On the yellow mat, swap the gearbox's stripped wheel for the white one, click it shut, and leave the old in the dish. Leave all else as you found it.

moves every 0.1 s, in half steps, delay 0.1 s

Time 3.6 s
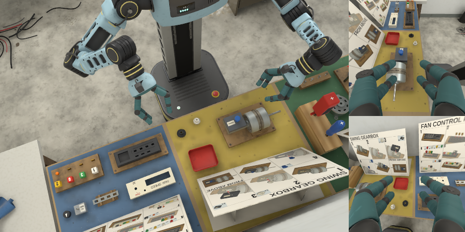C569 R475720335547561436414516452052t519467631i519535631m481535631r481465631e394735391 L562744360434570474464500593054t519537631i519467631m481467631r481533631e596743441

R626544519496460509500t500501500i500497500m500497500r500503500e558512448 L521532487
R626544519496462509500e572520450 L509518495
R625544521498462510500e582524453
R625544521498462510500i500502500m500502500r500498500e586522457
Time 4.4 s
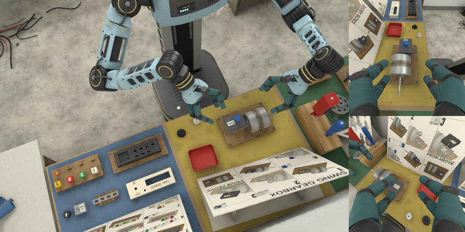C569 R518736341562567460442504418048t519468631i519532631m481532631r481468631e422741376 L565749358436573475463500593072t519544631i519456631m481456631r481544631e596743441

R615550519496464509500
R601556517497470507500
R575556513498480506500
R542554508499488502500
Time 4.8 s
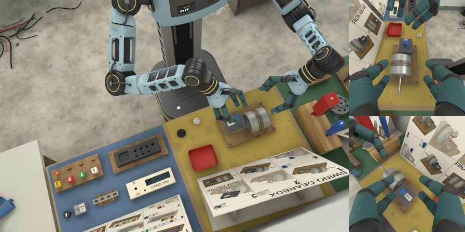C569 R536745344564571470458500409048t519468631i519532631m481532631r481468631e434742374 L565749358436573475463500593072t519544631i519456631m481456631r481544631e596743441

R516542504
R499526502
hold
hold
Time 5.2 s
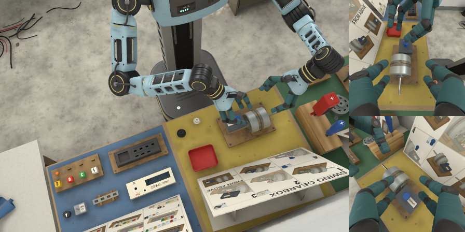C569 R538751345565570472460500408048t519468631i519532631m481532631r481468631e434743375 L565749358436573475463500593072t519544631i519456631m481456631r481544631e596743441

R499500502
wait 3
L498498504
R497498503
L498498504
hold
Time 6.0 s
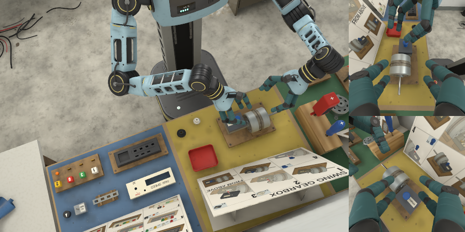C569 R538751345565570472460500408048t519468631i519532631m481532631r481468631e434743375 L565749358436573475463500593072t519544631i519456631m481456631r481544631e596743441

R499498502
L497498501
hold
R499502502t500505500i500495500m500495500r500505500
R500518500
R500538500t500505500i500495500m500495500r500505500e498518514
R500552500t500506500i500495500m500495500r500505500
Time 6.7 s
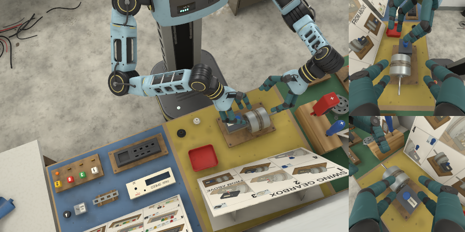C569 R538752345565570472460500408040t519472631i519529631m481529631r481471631e434744376 L565749358436573475463500593072t519544631i519456631m481456631r481544631e596743441

R501554503t500505500i500495500m500495500r500505500
R499544502t500501500i500498500m500498500r500502500
R499532502t500507498i500489497m500489497r500511497
R497518501t500505500i500495500m500495500r500505500
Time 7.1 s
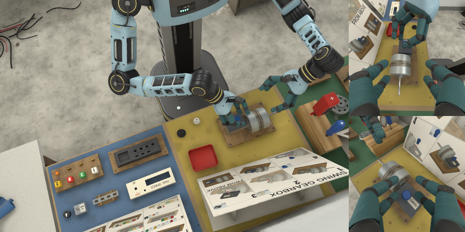C569 R539761345565570472460500408031t519477631i519524631m481524631r481476631e433747378 L565749358436573475463500593072t519544631i519456631m481456631r481544631e596743441

R499510502i500496500m500496500r500504500
Rt500503501i500498501m500498501r500502501
Rt500505500i500496500m500496500r500504500
Rt500505500i500496500m500496500r500504500
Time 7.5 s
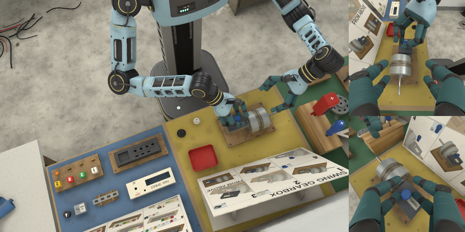C569 R539763345565570472460500408018t519484631i519518631m481518631r481482631e432748379 L565749358436573475463500593072t519544631i519456631m481456631r481544631e596743441

Rt500505500i500496500m500496500r500504500
Rt500505500i500496500m500496500r500501500
Rt500505500i500496500m500496500r500499500
Rt500505500i500496500m500501500
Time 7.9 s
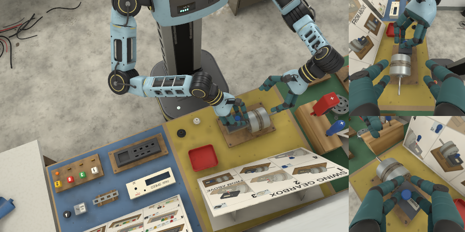C569 R539763345565570472460500408008t519489631i519514631m481514631r481484631e432748379 L565749358436573475463500593072t519544631i519456631m481456631r481544631e596743441

Rt500505500i500496500m500501500
Rt500504500i500496500
Rt500503500i500496500
Ri500496500
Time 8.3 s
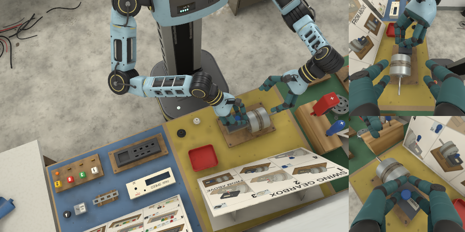C569 R539763345565570472460500408000t519495632i519508632m481515631r481483631e432748379 L565749358436573475463500593072t519544631i519456631m481456631r481544631e596743441

Ri500495500
Rt500507497i500491496m500491497r500509497
Rt500505497i500495497m500494498r500506498
Rt500505498
hold
Ri500495498
Rt500503499i500495498
hold
Rt500503498i500496498
hold
R497494501
R497490501
R497486501t500502499
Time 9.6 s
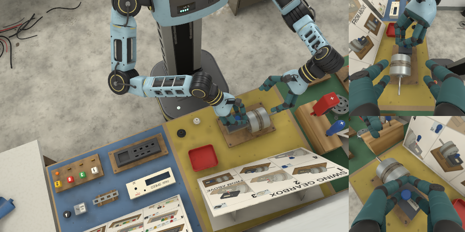C569 R539763345565571472460500408000t519496631i519509631m481513631r481484631e432748379 L565749358436573475463500593072t519544631i519456631m481456631r481544631e596743441

R499484502
R498482504 L498498504
R499484502 L497500503
R497472501 L483502495t500494500i500509500m500509500r500491500
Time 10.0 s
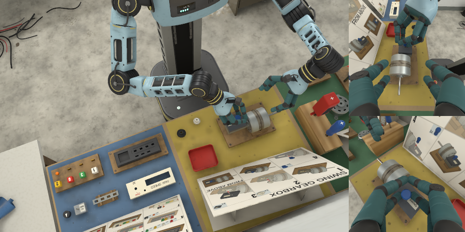C569 R539760345565570472460500408000t519496631i519509631m481513631r481484631e433747378 L565749359436573475463500593072t519544631i519456631m481456631r481544631e596743441

R491460501 L465504486t500498500i500502500m500502500r500498500
R461462495500494500500 L437506474t500491499i500513499m500513499r500487499
R427474490500486500500 L415510465500502500500t500501500i500498500m500498500r500503500
R393498482500478500500e401484516 L396512458
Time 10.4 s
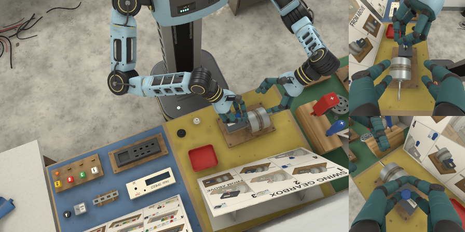C569 R534754344566570474463500407000t519496631i519509631m481513631r481484631e429744376 L556750355436573475463500593057t519538631i519464631m481464631r481536631e592743437

R380522481500474500500 L389514455i500494500m500494500r500506500
R395552483500478500500 L393520456t500502500e443506455
R421578487500486500500t500502499i500497499 L406530462
R453598494 L431546472
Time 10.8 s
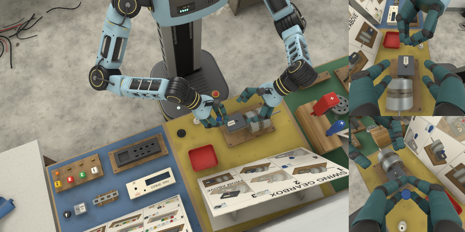C569 R516761341569570482475500403000t519496631i519509631m481513631r481484631e411742382 L538754347436573476464499593067t519542631i519459631m481459631r481542631e584744430

R477604497 L457558485
R493590501 L479562494
R498572504 L494558500
R500548504 L499546502
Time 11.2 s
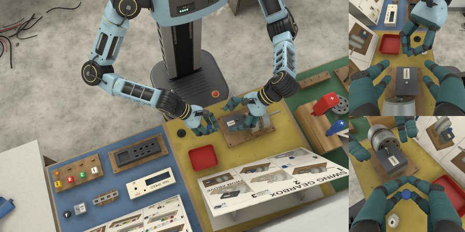C569 R513777340569570483476500403000t519496631i519509631m481513631r481484631e408745387 L533764344436573476464500593067t519542631i519459631m481459631r481542631e580746430

R499534502 L501534503t500494500i500506500m500506500r500495500
R499524502t500497500i500501499m500499499r500502499 L501524503t500488500i500512500m500512500r500489500
R501520503t500487500i500509500m500505500r500497500 L501518503t500488500r500488500
R501514503t500482500i500514500m500508500r500494500 L499512502t500490500i500511500m500511500r500488500
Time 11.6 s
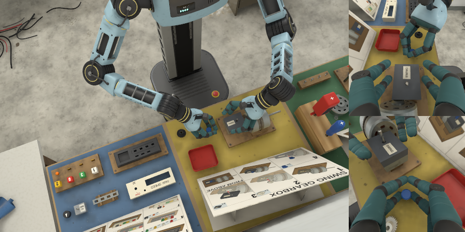C569 R513782340569570483476500403000t519494631i519509630m481514631r481484631e409746388 L533768344436573476464500593053t519534631i519465631m481465631r481536631e580748431

Ri500513501m500508501r500494501 Li500505500m500499500r500500499
Lt500498499i500504499m500505499r500496499
Lt500491497i500515496m500519496r500482496
R499498502i500501500m500501500r500499500 Lt500482494i500529489m500534489r500467490
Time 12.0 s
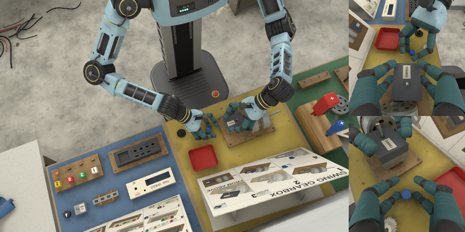C569 R513784340569570483476500403029t519477631i519522631m481521631r481479631e409747388 L533770344436573475464500593038t519527631i519473631m481466631r481534631e580748431

Lt500476490i500536482m500543482r500457482
Lt500485494i500523488m500540484r500460485
Rt500501500i500499500 Lt500515506i500478508m500508500r500492500
Lm500509500r500491500
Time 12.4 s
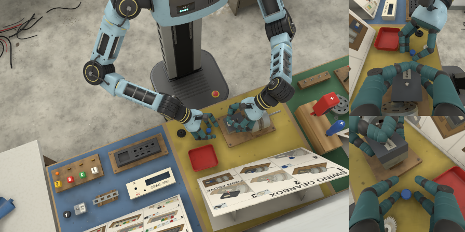C569 R513783340569570483476500403030t519477631i519523631m481522631r481478631e409747388 L532770344436573475464500593000t519510625i519498622m481467631r481533631e579748431

Lt500515505m500511500r500489500
Lt500506501m500513499r500487499
Lm500515498r500485499
Lm500516498r500484498
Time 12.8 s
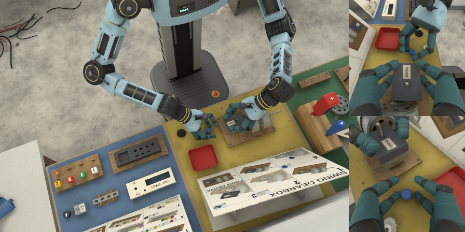C569 R513783340569570483476500403028t519478631i519522631m481522631r481478631e409747388 L533769344436573475464500593036t519526631i519474631m481466632r481533632e580748431

Lm500518497r500483498
R502498501 Lm500519497r500482497
Lm500521496r500480496
Lm500522496r500479496
R501500503 Lm500523495r500478495
Lm500524494r500476494
Lm500526494r500475494
Lm500527493r500474493
L499498502m500528493r500473493
L499494502m500529492r500472492
L499490502m500531491r500471492
L499488502m500532490r500470491
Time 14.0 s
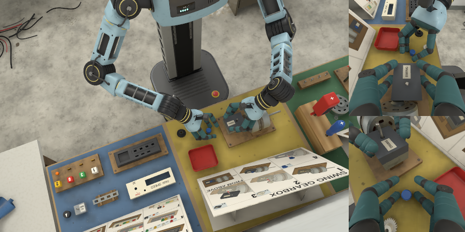C569 R514784340569570483476500403028t519478631i519522631m481522631r481478631e409747388 L533769344436573476464500593036t519526631i519474631m481467632r481533632e580748431

L499484502m500533490r500468490
L499480502m500534489r500467489
L501488503m500535488r500466489
Lm500536487r500465488
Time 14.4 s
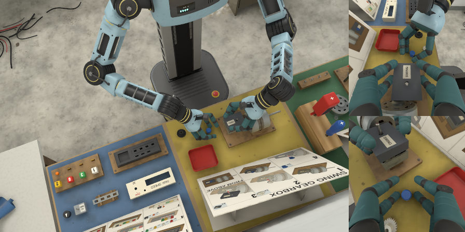C569 R513783340569570483476500403028t519478631i519522631m481522631r481478631e409747388 L532767344436573475464500593036t519526631i519474631m481467632r481533632e580747431

Lm500537487r500464487
Lm500538486r500463486
Lm500539485r500462486
Lm500540484r500461485
Lm500541483r500460484
Lr500459483
Lm500542483
L503500503r500458483
Lm500543482
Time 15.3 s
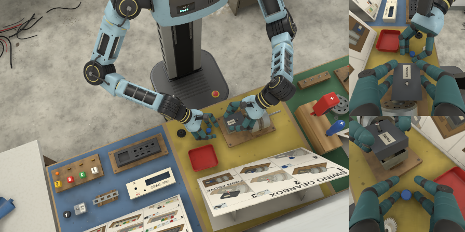C569 R513784340569570483476500403028t519478631i519522631m481522631r481478631e409747388 L533767344436573475464500593036t519526631i519474631m481467632r481533632e580747431

Lm500544482r500457482
Lr500456482
L499498502
Lr500456481
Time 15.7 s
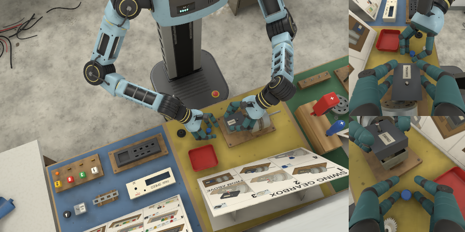C569 R513784340569570483476500403028t519478631i519522631m481522631r481478631e409747388 L533767344436573475464500593036t519526631i519474631m481467632r481533632e580747431

R499496502 L499494502e493502497
R499480502 L501480503
R499458502 L501460503
R501434503 L503438503
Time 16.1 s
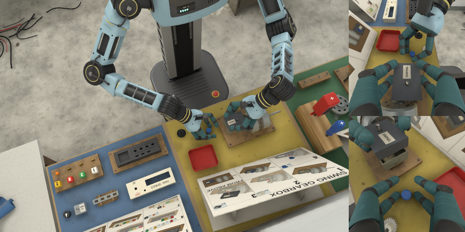C569 R513781340569570483476500403028t519478631i519522631m481522631r481478631e409746387 L533764344436573475464500593036t519526631i519474631m481467632r481533632e580747430

R501414503 L510424506
R506394502e509480473 L534430518
R511386505500498500500 L563444530
R529398509500488500500 L591464541e543494528
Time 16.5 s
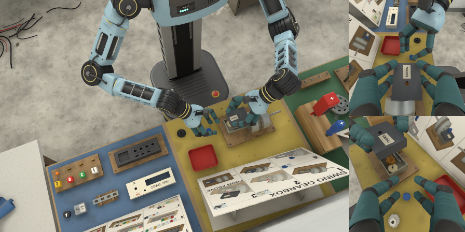C569 R514765340569570483476500403028t519478631i519522631m481522631r481478631e409742383 L538753346436573475464500593036t519526631i519474631m481467632r481533632e584744429

R545422512501478498500m500499500r500501500 L608480548e547498539
R559450513501466498500t500505499i500492498m500491498r500509498 L610490549e545498542
R568472515500460496500t500502500i500498500m500498500r500502500 L604496547e544496541
R574486515500456496500t500507499i500489497m500489497r500511497 L584496537
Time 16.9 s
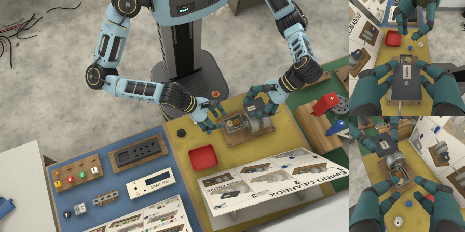C569 R523754342571570495492500400021t519481630i519518630m481517630r481482630e418741377 L556750354436573475464500593036t519526631i519474631m481467632r481533632e592743437

R576494516500456496500t500499501i500502501m500503501r500498501 L560500529
R573498517500458496500m500503501r500497501 L532500517
R563506515499462497500
R545518512499474497500
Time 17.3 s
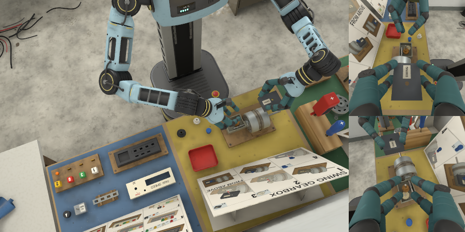C569 R536754345572568513517501402022t519480631i519519631m481519631r481481631e432740373 L563750357436573475464500593036t519526631i519474631m481467632r481533632e595743440

R525528508
R509524504 L499498502
hold
hold
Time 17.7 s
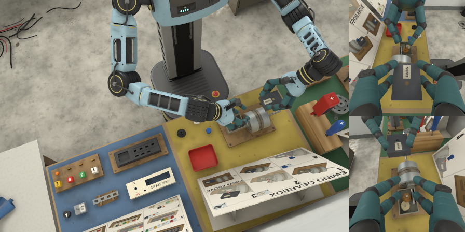C569 R539758346571568517523500403023t519480631i519520631m481519631r481480631e435741373 L563750357436573475464500593036t519526631i519474631m481467632r481533632e595743440

hold
hold
R497518501
R497536501
R497548501
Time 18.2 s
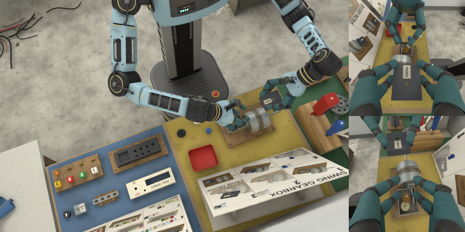C569 R539759346571568517523500403023t519480631i519520631m481519631r481480631e435741373 L564750357436573475464500593036t519526631i519474631m481467632r481533632e595743440

R499548502t500505500i500495500m500495500r500505500
R499540502
R499530502t500505500i500495500m500495500r500506500
Rt500505500i500495500m500495500r500506500
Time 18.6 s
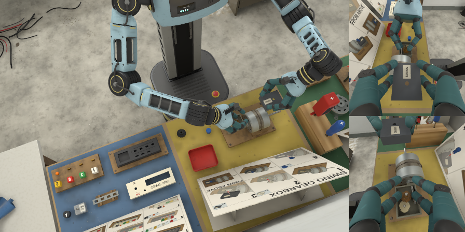C569 R539767346571568517523500403016t519484631i519516631m481516631r481484631e434744375 L564750357436573475464500593036t519526631i519474631m481467632r481533632e595743440

R497506501t500505500i500495500m500495500r500505500
Rt500505500i500495500m500499500r500500499
Rt500505500i500495500r500500499
Rt500505500i500495500
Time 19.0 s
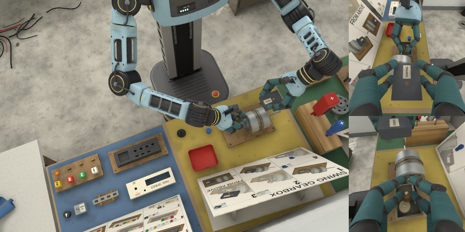C569 R539769346572568517523500403005t519490631i519511631m481514632r481485632e434744375 L564750357436573475464500593036t519526631i519474631m481467632r481533632e595743440

R499500502t500505500i500495500
Rt500503498i500496498m500494498r500505498
Rt500509495i500485492m500482492r500517493
R499492502t500512493i500481489m500478489r500522490
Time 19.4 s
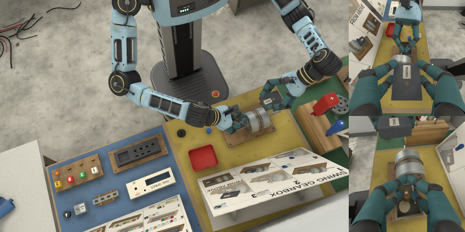C569 R539769346571568517523500403000t519494630i519506631m481512631r481486631e434744375 L564750357436573475464500593036t519526631i519474631m481467632r481533632e595743440

R499480502t500505497i500491495m500489495r500511496
R499464502t500501500i500498499m500495499r500504499
R499450502t500499500i500499499
R497436501e507484488
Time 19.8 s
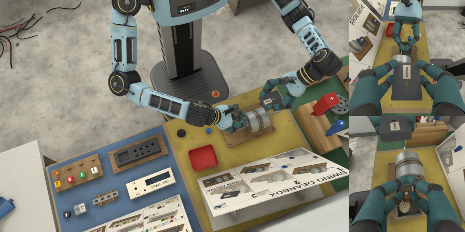C569 R539765346572568517523500403000t519494630i519507630m481513631r481486631e434742374 L564750357436573475464500593036t519526631i519474631m481467632r481533632e595743440

R496420500t500501499e509478484
R485420490500506500500
R468440472500518500500
R449468451500530500500
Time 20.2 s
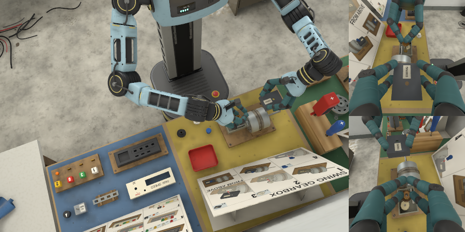C569 R538753345572568515521500402000t519493630i519507630m481513632r481486631e434739372 L564750357436573475464500593036t519526631i519474631m481467632r481533632e595743440

R433494436500538500500
R425508429500542500500i500497499
R421514425500546500500t500502500
R420516426500546500500
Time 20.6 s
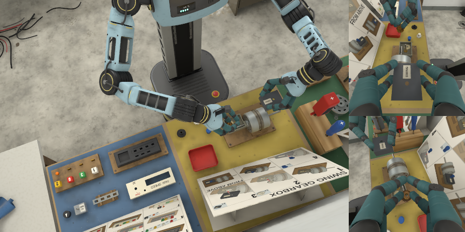C569 R525752332573568497495500400000t519493630i519507630m481513632r481486631e424738373 L563750357436573475464500593036t519526631i519474631m481467632r481533632e595743440

R422518427498546499500
R427520431498546499500e459506520
R434524439498546499500
R445542450500538500500
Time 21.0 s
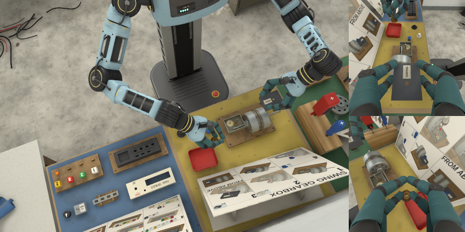C569 R513755319570567477469500405000t519494631i519507630m481513632r481486631e416739377 L563750357436573475464500593036t519526631i519474631m481467632r481533632e595743440

R459570462
R471582475499510502500
R486574488
R494550498
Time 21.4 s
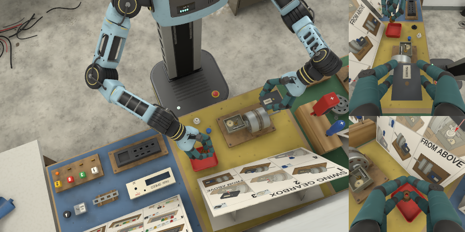C569 R507767313567568470460500409000t519494631i519507630m481513632r481486631e413741380 L563750357436573475464500593036t519526631i519474631m481467632r481533632e595743440

R499526502
hold
R499500502
hold
